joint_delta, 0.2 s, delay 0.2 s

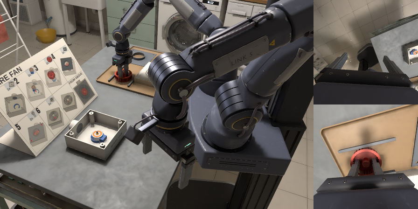R joints 19 53 -12 83 -14 37 11, 498 -399 24, 0 0 -100, -43 -90 0, 38. L joints 13 -14 -18 113 -23 70 19, 250 423 322, 0 0 -100, 70 -71 0, 110. Torso joints 584. Base. Camera 249 834 805, 4 -79 -61, -100 -9 4

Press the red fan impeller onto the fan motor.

R500506500497500498501462 B500500500
